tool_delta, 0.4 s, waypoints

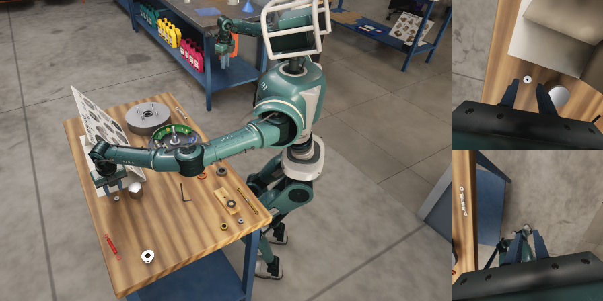R -1 743 1492, 1 100 -1, 56 1 83, 22. L -411 891 774, -7 99 10, 83 0 56, 36. Base. Camera 947, 0 67 75, 100 -1 0

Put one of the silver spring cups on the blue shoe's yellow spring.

R500500500 L497501540499501500500 B500500500
